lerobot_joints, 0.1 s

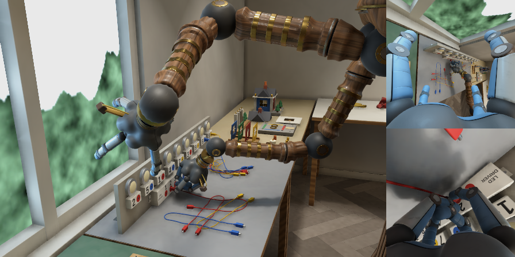R joints -15 18 -7 79 -14 -60 25, 815 -35 32, 64 0 -77, 77 0 64, 0, tips 0 18 151, 10 -2 173, 0 -24 110, -11 -2 173. L joints -5 103 112 104 -61 -114 57, 703 455 439, 61 -61 -51, 56 -13 82, 195, tips 0 110 179, 110 0 179, 0 -110 179, -110 0 179. Torso joints 423. Base. Camera 186 1276 747, 37 -88 -29, -93 -38 -3
{"right_j1.pos": -15.3, "right_j2.pos": 17.5, "right_j3.pos": -6.7, "right_j4.pos": 79.1, "right_j5.pos": -13.7, "right_j6.pos": -59.7, "right_j7.pos": 25.0, "right_grip.pos": 0, "right_thumb_x.pos": 0.0, "right_thumb_y.pos": 18.4, "right_thumb_z.pos": 150.8, "right_index_x.pos": 9.9, "right_index_y.pos": -2.3, "right_index_z.pos": 172.7, "right_middle_x.pos": 0.0, "right_middle_y.pos": -24.4, "right_middle_z.pos": 109.6, "right_ring_x.pos": -10.6, "right_ring_y.pos": -2.3, "right_ring_z.pos": 173.2, "left_j1.pos": -4.8, "left_j2.pos": 103.0, "left_j3.pos": 111.5, "left_j4.pos": 104.3, "left_j5.pos": -61.1, "left_j6.pos": -113.7, "left_j7.pos": 57.4, "left_grip.pos": 100, "left_thumb_x.pos": 0.0, "left_thumb_y.pos": 109.7, "left_thumb_z.pos": 178.8, "left_index_x.pos": 109.8, "left_index_y.pos": 0.0, "left_index_z.pos": 178.8, "left_middle_x.pos": 0.0, "left_middle_y.pos": -109.8, "left_middle_z.pos": 178.8, "left_ring_x.pos": -109.8, "left_ring_y.pos": 0.0, "left_ring_z.pos": 178.8, "t1.pos": 423.0, "forward.pos": 0.0, "left.pos": 0.0, "turn_left.pos": 0.0}

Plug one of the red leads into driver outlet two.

{"right_j1.pos": -15.1, "right_j2.pos": 19.5, "right_j3.pos": -6.5, "right_j4.pos": 76.5, "right_j5.pos": -13.4, "right_j6.pos": -58.9, "right_j7.pos": 24.8, "right_grip.pos": 0, "right_thumb_x.pos": 0.0, "right_thumb_y.pos": 22.4, "right_thumb_z.pos": 148.8, "right_index_x.pos": -6.6, "right_index_y.pos": -0.1, "right_index_z.pos": 161.1, "right_middle_x.pos": 0.0, "right_middle_y.pos": -26.2, "right_middle_z.pos": 113.7, "right_ring_x.pos": 6.1, "right_ring_y.pos": 0.6, "right_ring_z.pos": 161.7, "left_j1.pos": -4.8, "left_j2.pos": 103.0, "left_j3.pos": 111.6, "left_j4.pos": 104.0, "left_j5.pos": -61.1, "left_j6.pos": -113.5, "left_j7.pos": 57.6, "left_grip.pos": 100, "left_thumb_x.pos": 0.0, "left_thumb_y.pos": 109.7, "left_thumb_z.pos": 178.8, "left_index_x.pos": 109.8, "left_index_y.pos": 0.0, "left_index_z.pos": 178.8, "left_middle_x.pos": 0.0, "left_middle_y.pos": -109.8, "left_middle_z.pos": 178.8, "left_ring_x.pos": -109.8, "left_ring_y.pos": 0.0, "left_ring_z.pos": 178.8, "t1.pos": 422.9, "forward.pos": -0.2, "left.pos": 0.0, "turn_left.pos": 0.0}
